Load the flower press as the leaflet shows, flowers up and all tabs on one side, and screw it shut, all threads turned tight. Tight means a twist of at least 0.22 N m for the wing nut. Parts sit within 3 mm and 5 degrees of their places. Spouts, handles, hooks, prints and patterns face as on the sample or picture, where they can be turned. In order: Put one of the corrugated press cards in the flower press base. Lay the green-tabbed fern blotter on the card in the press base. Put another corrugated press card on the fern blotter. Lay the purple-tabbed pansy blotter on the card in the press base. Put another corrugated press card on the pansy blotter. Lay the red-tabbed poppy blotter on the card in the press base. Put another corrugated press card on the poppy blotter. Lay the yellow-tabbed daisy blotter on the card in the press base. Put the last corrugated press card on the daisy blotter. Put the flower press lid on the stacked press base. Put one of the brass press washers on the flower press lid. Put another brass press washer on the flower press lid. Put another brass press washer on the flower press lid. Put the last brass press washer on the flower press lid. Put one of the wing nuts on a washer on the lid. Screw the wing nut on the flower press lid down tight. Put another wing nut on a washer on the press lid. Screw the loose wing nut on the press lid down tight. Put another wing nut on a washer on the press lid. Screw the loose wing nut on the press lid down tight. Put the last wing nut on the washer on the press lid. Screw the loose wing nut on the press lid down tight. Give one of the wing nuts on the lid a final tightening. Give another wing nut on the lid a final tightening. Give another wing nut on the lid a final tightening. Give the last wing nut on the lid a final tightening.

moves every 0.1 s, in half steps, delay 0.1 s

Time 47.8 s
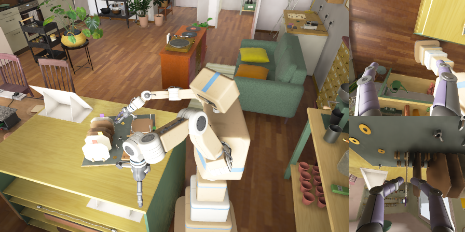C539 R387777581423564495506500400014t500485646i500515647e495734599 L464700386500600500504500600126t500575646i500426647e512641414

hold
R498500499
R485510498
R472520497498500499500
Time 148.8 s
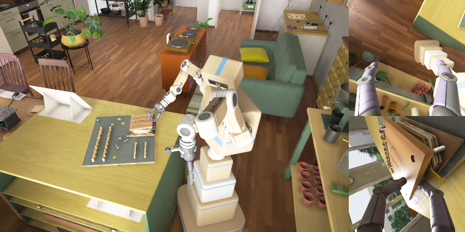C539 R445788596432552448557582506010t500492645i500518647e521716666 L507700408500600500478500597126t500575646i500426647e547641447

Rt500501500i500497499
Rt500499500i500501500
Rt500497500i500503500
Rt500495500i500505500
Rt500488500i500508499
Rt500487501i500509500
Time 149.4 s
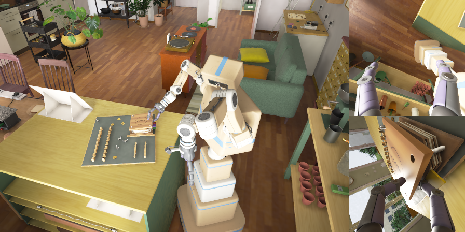C539 R445788596432552448557582506014t500488645i500519647e521716666 L507700408500600500478500597126t500575646i500426647e547641447

R503498499t500492501i500509500
Ri500509501
Ri500509501
Ri500509501
R507500504i500510501
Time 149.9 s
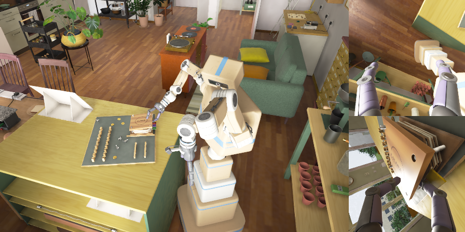C539 R445788596432552448557582506027t500478646i500522645e521716666 L507700408500600500478500597126t500575646i500426647e547641447

R514500508i500510502
R519500511
R522500510i500509502
R528502516
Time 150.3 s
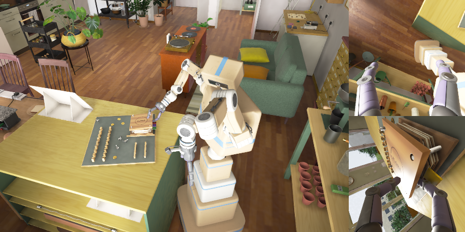C539 R447788597432551448557582506029t500478646i500524646e522715666 L507700408500600500477500597126t500575646i500426647e547641447

R534498522
R534472522
R524436514i500508501
R515422506i500497500
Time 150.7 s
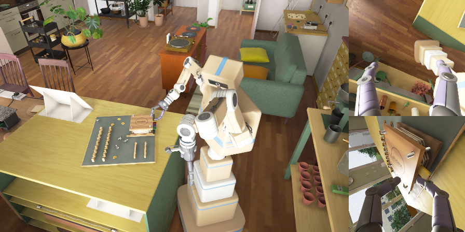C539 R453785601432552448558582506036t500478646i500531647e526711668 L507700408500600500478500597126t500575646i500426647e547641447

R511434502i500490499
R507460500
R503482499
hold
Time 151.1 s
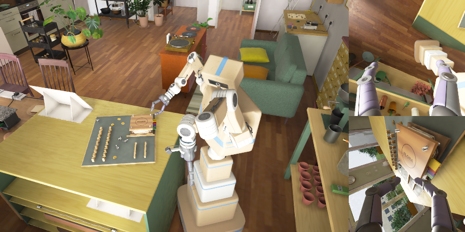C539 R455774602432552448557582506029t500478646i500523647e533702669 L507700408500600500478500597126t500575646i500426647e547641447

Ri500498500
hold
Rt500495502i500504502
Rt500481505i500520505
Rt500464504i500539503
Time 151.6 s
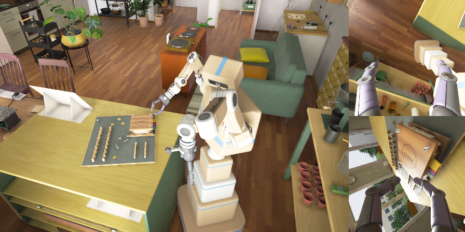C539 R454774602432552448557582506031t500476647i500523648e534702670 L507700408500600500478500597126t500575646i500426647e547641447

R503496499t500457499i500544498
Rt500465495i500535495
hold
hold
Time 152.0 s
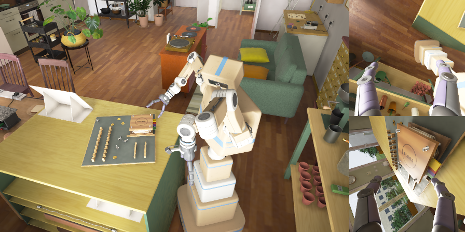C539 R454773602432552448557582506122t500430647i500568648e534702670 L507700408500600500478500597126t500575646i500426647e547641447

Rt500497499
Rt500499500
Ri500501500
R503496499
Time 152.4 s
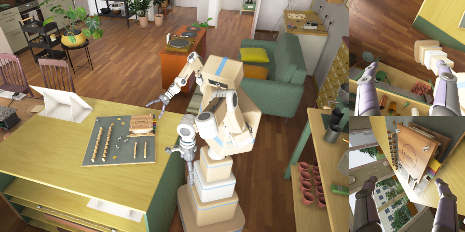C539 R454773602432552448557582506126t500425646i500573647e534702670 L507700408500600500478500597126t500575646i500426647e547641447

R503478499
R503456499
R504448498
R504454498
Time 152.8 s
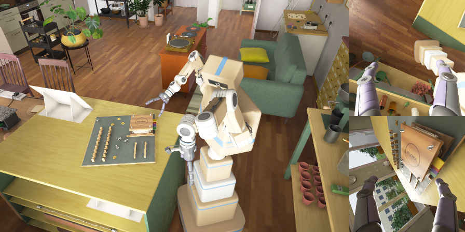C539 R454768602432552448557582506126t500425646i500574647e536700670 L507700408500600500478500597126t500575646i500426647e547641447

R501468498
hold
hold
hold
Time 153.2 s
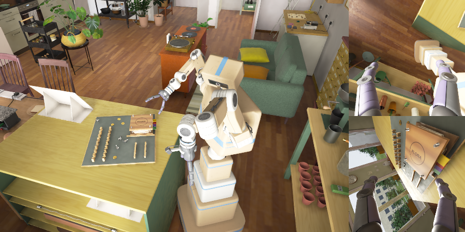C539 R454764602432552448557582506126t500425646i500574647e539697670 L507700408500600500478500597126t500575646i500426647e547641447

hold
B499499505
B497497515
B494495528
B492493539
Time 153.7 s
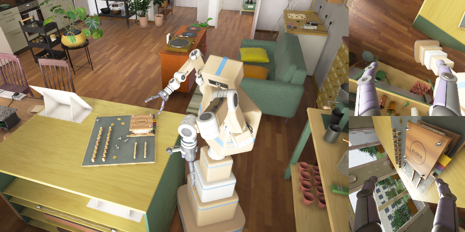C539 R453764600433552447557582507126t500425646i500574647e537697670 L509700408500600500476500597126t500575646i500426647e548641447

B490491549
B488489559
R503498499 B486487568
B485486573
